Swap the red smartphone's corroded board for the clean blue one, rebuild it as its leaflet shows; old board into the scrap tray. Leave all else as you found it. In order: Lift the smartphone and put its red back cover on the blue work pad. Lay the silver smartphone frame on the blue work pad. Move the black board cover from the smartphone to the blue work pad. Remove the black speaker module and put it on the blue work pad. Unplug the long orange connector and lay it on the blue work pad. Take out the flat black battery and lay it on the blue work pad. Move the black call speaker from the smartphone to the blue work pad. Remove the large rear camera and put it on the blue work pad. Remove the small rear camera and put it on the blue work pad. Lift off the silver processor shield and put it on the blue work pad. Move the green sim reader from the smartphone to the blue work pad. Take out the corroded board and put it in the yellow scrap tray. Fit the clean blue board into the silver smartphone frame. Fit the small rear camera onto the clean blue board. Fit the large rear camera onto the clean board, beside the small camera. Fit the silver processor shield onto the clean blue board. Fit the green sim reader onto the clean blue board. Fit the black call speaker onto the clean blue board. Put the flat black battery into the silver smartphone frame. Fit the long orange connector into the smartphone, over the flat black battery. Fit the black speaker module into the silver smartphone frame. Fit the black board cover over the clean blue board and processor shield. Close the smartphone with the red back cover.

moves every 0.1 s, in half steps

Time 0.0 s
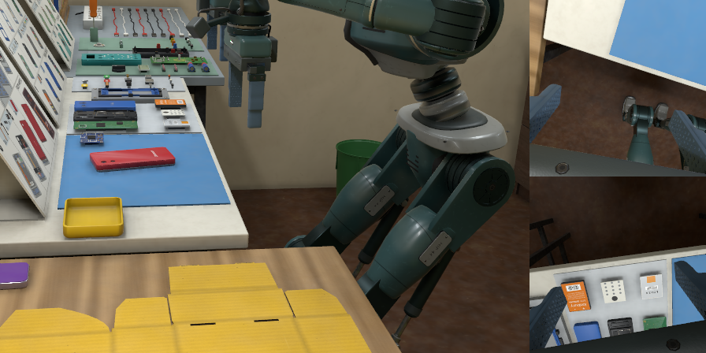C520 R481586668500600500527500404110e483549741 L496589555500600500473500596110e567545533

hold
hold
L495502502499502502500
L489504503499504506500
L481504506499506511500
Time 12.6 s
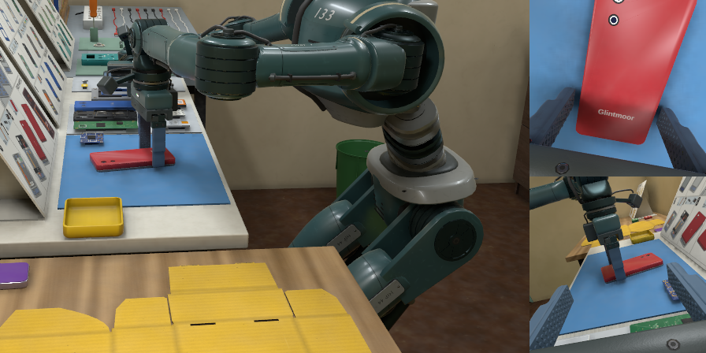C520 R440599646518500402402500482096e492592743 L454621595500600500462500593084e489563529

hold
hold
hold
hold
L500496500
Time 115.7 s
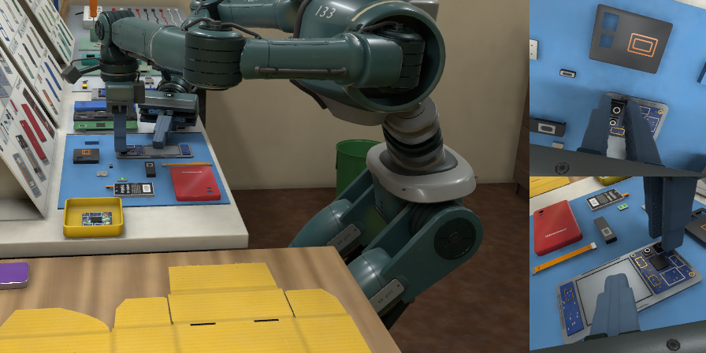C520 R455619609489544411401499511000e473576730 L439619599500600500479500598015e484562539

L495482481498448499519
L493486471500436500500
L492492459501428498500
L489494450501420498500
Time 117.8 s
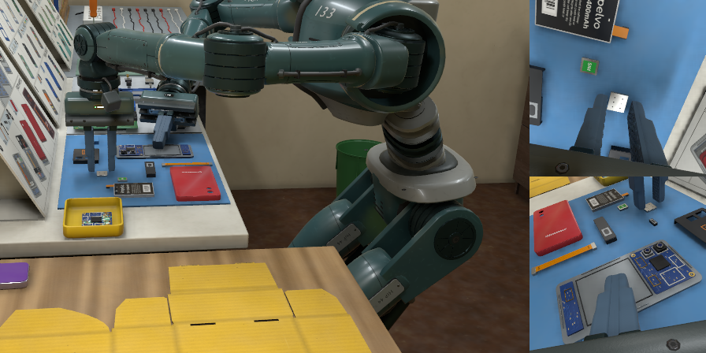C520 R455619609489544411401499511000e473576730 L435621574500600500402500482022e492562526

L498514499
L498508499
hold
hold
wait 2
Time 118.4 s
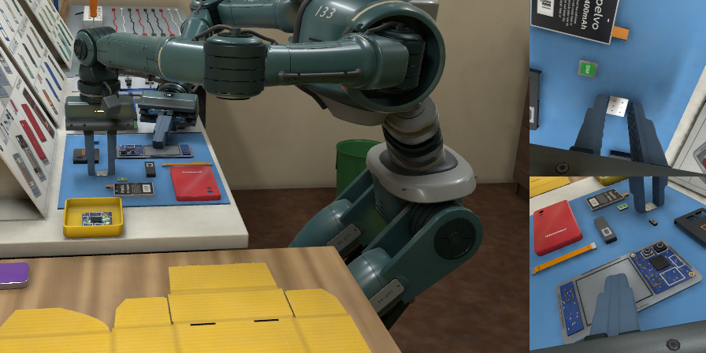C520 R455619609489544411401499511000e473576730 L435622574500600500402500482022e492562526

L498498499
L498500499
L498504499
hold
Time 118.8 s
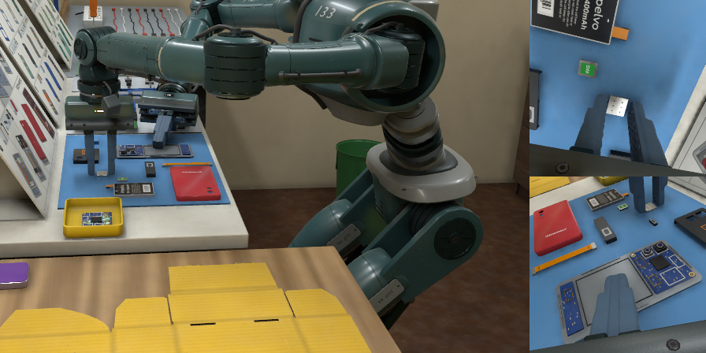C520 R455619609489544411401499511000e473576730 L435622574500600500402500482022e492562526

L500504500
hold
hold
L497502501500500500487
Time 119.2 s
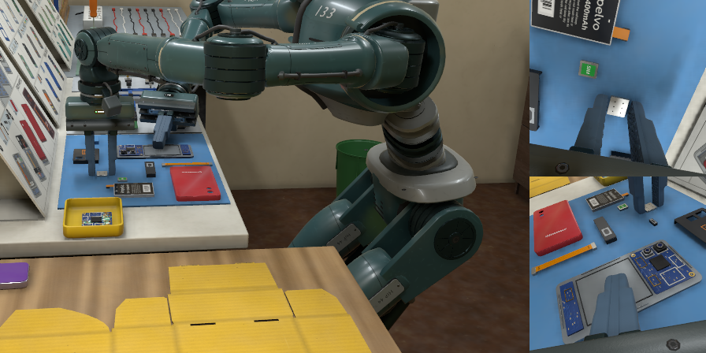C520 R455619609489544411401499511000e473576730 L435622574500600500402500482022e492562525

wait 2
L498502499
hold
L498498499
L499492502
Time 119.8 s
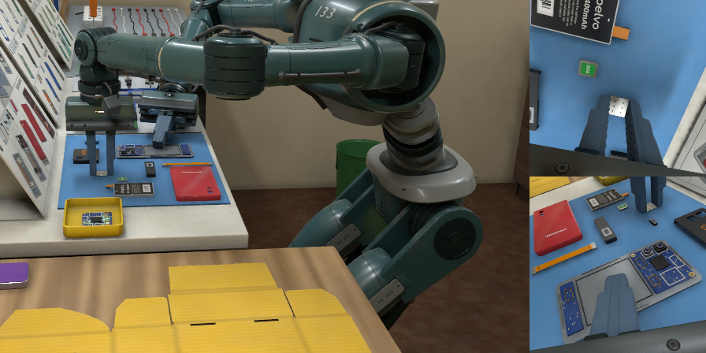C520 R455619609489544411401499511000e473576730 L435622574500600500402500482017e492562525

L500482509
L504476521
L510476542
L515480561499500497500
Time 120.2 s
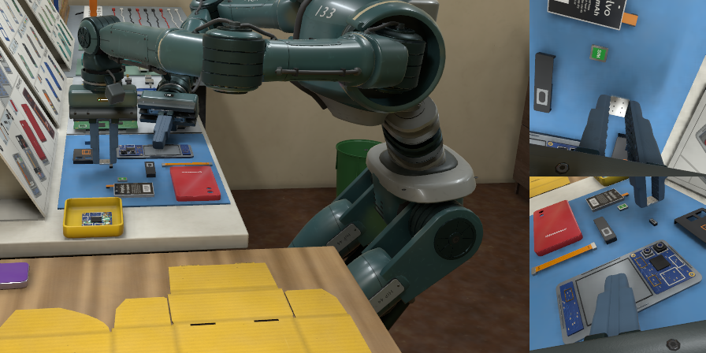C520 R455619609489544411401499511000e473576730 L437618579499600500402500482017e491560527

L517488575
L519494582
L520502580
L517508571
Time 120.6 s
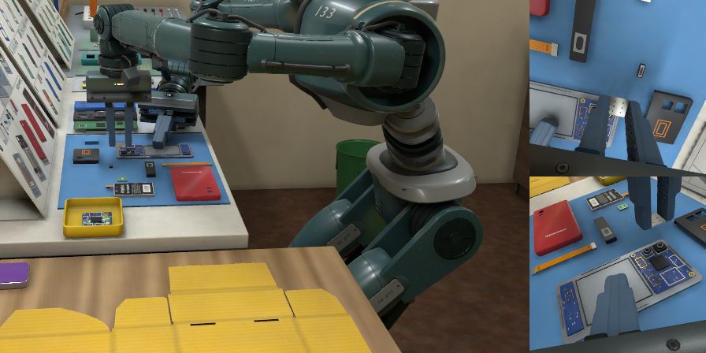C520 R455619609489544411401499511000e473576730 L441616596500600500402500482017e485559537

L514518554
L508522536
L503516519
L499506506
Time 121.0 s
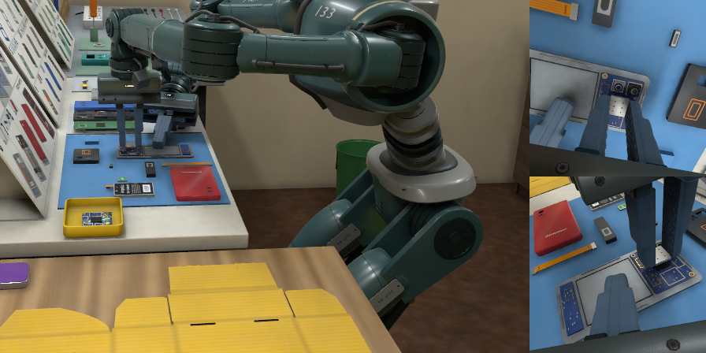C520 R455619609489544411401499511000e473576730 L443619604500600500402500482017e483560542

hold
hold
L499506502497500503500
L498510504491500505500
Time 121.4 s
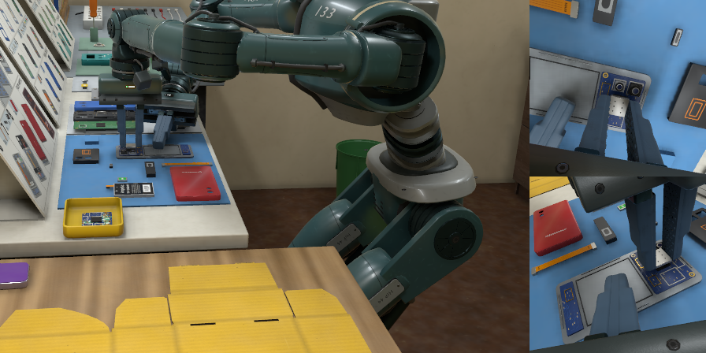C520 R455619609489544411401499511000e473576730 L443620605499600498402499482017e483560542

L498510504489500506500
L499508502489500506500
L496504498492500503500
L493504495498500499500
